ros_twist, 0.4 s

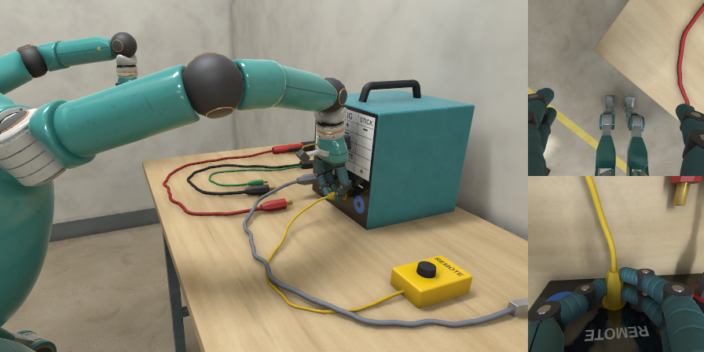R 513 -599 57, 18 -5 -98, 56 82 6, 11, tips 0 -17 144, 12 11 146, -12 11 146. L 508 62 140, 0 0 -100, 0 -100 0, 126, tips 0 75 145, 12 -74 147, -12 -74 147. Base. Camera -274 -884 410, 80 48 -35, 52 -86 0

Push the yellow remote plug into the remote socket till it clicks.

right_twist: {linear: {x: 0.001, y: -0.002, z: 0.002}, angular: {x: 0.00, y: 0.00, z: 0.00}}
right_gripper: {position: 0.016}
right_thumb: {thumb_x: 0.000, thumb_y: -0.101, thumb_z: 0.062}
right_index: {index_x: 0.000, index_y: 0.085, index_z: 0.048}
right_middle: {middle_x: 0.000, middle_y: 0.083, middle_z: 0.044}
left_twist: {linear: {x: 0.000, y: 0.000, z: 0.000}, angular: {x: 0.00, y: 0.00, z: 0.00}}
left_gripper: {position: 0.126}
left_thumb: {thumb_x: 0.000, thumb_y: 0.000, thumb_z: 0.000}
left_index: {index_x: 0.000, index_y: 0.000, index_z: 0.000}
left_middle: {middle_x: 0.000, middle_y: 0.000, middle_z: 0.000}
cmd_vel: {linear: {x: -0.001, y: 0.001}, angular: {z: 0.000}}
